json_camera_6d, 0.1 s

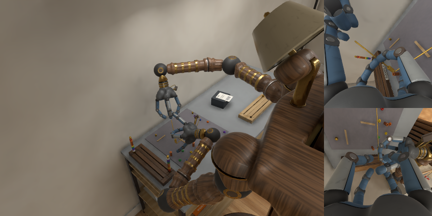R 50 43 1396, 21 95 22, 7 21 -97, 45, tips 0 -31 179, 33 0 179, 0 33 179, -34 0 179. L 72 151 1422, -74 1 68, 65 -29 70, 0, tips 0 8 162, 133 0 168, 0 -8 162, -133 0 168. Base. Camera 2023, -10 -77 -63
{"right": {"position": [0.050, 0.043, 1.396], "rotation": [0.976, -0.218, 0.023, 0.070, 0.213, -0.975], "gripper": 0.045, "thumb": [0.000, -0.031, 0.179], "index": [0.033, 0.000, 0.179], "middle": [0.000, 0.033, 0.179], "ring": [-0.034, 0.000, 0.179]}, "left": {"position": [0.072, 0.151, 1.422], "rotation": [-0.205, -0.955, -0.212, 0.646, -0.295, 0.704], "gripper": 0.000, "thumb": [0.000, 0.008, 0.162], "index": [0.133, 0.000, 0.168], "middle": [0.000, -0.008, 0.162], "ring": [-0.133, 0.000, 0.168]}, "base": [0.000, 0.000, 0.000]}

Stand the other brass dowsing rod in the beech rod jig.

{"right": {"position": [0.055, 0.063, 1.400], "rotation": [0.975, -0.219, 0.046, 0.092, 0.208, -0.974], "gripper": 0.036, "thumb": [0.000, -0.025, 0.179], "index": [0.029, 0.000, 0.179], "middle": [0.000, 0.029, 0.179], "ring": [-0.029, 0.000, 0.179]}, "left": {"position": [0.072, 0.151, 1.422], "rotation": [-0.205, -0.956, -0.212, 0.646, -0.294, 0.704], "gripper": 0.000, "thumb": [0.000, 0.007, 0.162], "index": [0.132, 0.000, 0.168], "middle": [0.000, -0.005, 0.159], "ring": [-0.133, 0.000, 0.168]}, "base": [0.000, 0.000, 0.000]}
